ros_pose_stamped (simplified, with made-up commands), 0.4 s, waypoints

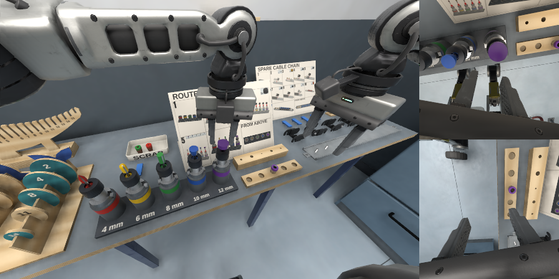R 307 -330 245, 0 0 -100, 95 30 1, 62. L 372 -102 234, 0 0 -100, -27 -96 0, 36. Base. Camera 122 -18 463, 73 -16 -66, -21 -98 0
right_pose: {position: {x: 0.3066, y: -0.3296, z: 0.2449}, orientation: {x: 0.593, y: 0.805, z: 0.002, w: 0.001}}
right_gripper: {position: 0.0618}
left_pose: {position: {x: 0.3716, y: -0.1024, z: 0.2341}, orientation: {x: -0.990, y: 0.138, z: -0.001, w: 0.002}}
left_gripper: {position: 0.0358}
base: {forward: 0.0000, left: 0.0000, turn_left: 0.000}

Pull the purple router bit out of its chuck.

right_pose: {position: {x: 0.3068, y: -0.3286, z: 0.2448}, orientation: {x: 0.593, y: 0.805, z: 0.001, w: 0.001}}
left_pose: {position: {x: 0.3718, y: -0.1015, z: 0.2341}, orientation: {x: -0.990, y: 0.138, z: -0.001, w: 0.001}}
base: {forward: 0.0000, left: 0.0000, turn_left: -0.076}
